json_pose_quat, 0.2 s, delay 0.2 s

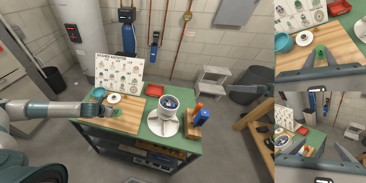R 611 -362 346, 69 35 -63, 37 -92 -11, 128. L 532 284 61, 61 -13 -78, -22 -98 0, 40. Base. Camera 133 19 700, 68 17 -71, 24 -97 0
{"right": {"position": [0.611, -0.362, 0.346], "rotation": [0.130, -0.891, -0.151, -0.408], "gripper": 0.128}, "left": {"position": [0.532, 0.284, 0.061], "rotation": [0.035, 0.938, -0.104, 0.330], "gripper": 0.040}, "base": [0.000, 0.000, 0.000]}

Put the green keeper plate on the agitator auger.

{"left": {"position": [0.543, 0.281, 0.036]}}
